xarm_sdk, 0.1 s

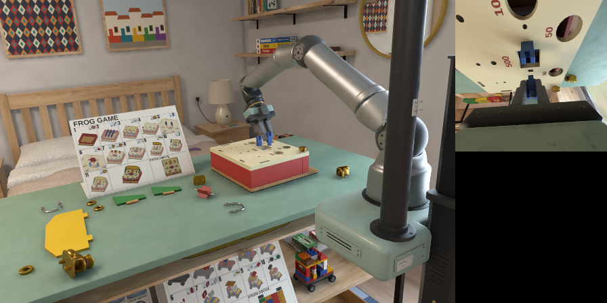R 583 32 149, -53 -2 -85, 4 -100 0, 19. Base. Camera -511 751 502, 86 -42 -29, -46 -88 -7
arm.set_servo_cartesian([582.8, 32.3, 148.7, 179.9, 32.1, 2.1])
arm.set_gripper_position(148)
base.move(0.0, 0.0, 0.0)

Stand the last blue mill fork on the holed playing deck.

arm.set_servo_cartesian([582.8, 32.5, 146.5, 179.8, 31.9, 2.0])
arm.set_gripper_position(63)
